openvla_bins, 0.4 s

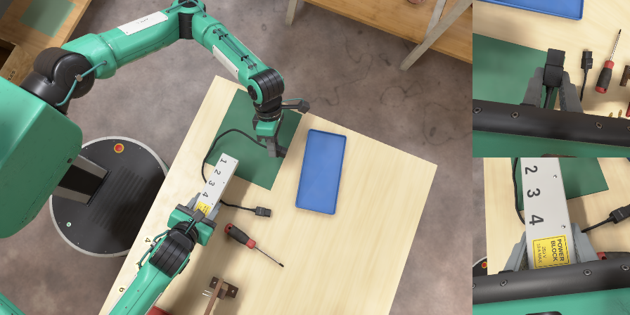R -78 123 1004, 34 -48 81, 89 45 -11, 50. L 106 -23 1051, 16 73 66, -31 67 -67, 21. Camera 1120, -1 -22 -98

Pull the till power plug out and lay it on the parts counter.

128 128 128 128 128 128 92 151 149 141 182 148 122 0
